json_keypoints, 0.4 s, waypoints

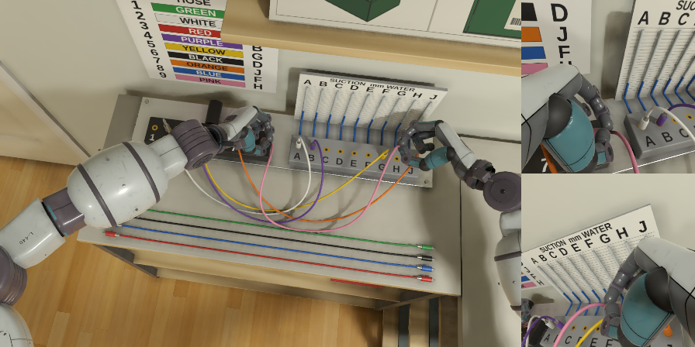R 941 -252 142, -1 85 -53, 100 1 0, 0, tips 22 49 134, 28 65 136, 9 56 78. L 934 53 73, -4 -59 -81, -100 -2 6, 0, tips 20 -50 134, 29 -65 137, 9 -56 79. Base. Camera 478 -9 1094, 34 6 -94, 16 -99 -1
{"right": {"points": [942.6, -353.0, 206.3, 931.3, -251.7, 142.3, 951.3, -251.4, 142.2], "thumb": [21.9, 48.7, 133.7], "index": [27.8, 64.9, 136.5], "middle": [8.8, 56.3, 77.9]}, "left": {"points": [938.5, 124.2, 170.0, 923.9, 53.2, 73.8, 943.9, 53.6, 72.6], "thumb": [19.8, -50.3, 133.9], "index": [29.4, -65.3, 136.7], "middle": [8.8, -55.8, 78.9]}, "base": [0.0, 0.0, 0.000]}

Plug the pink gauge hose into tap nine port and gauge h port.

{"right": {"thumb": [26.0, 59.9, 127.6], "index": [30.0, 53.9, 129.4], "middle": [8.8, 56.2, 78.0]}, "left": {"points": [941.6, 144.9, 161.1, 929.3, 60.3, 76.3, 949.2, 60.6, 75.5], "thumb": [25.8, -63.3, 126.4], "index": [30.4, -51.3, 127.2], "middle": [8.7, -55.8, 78.8]}}
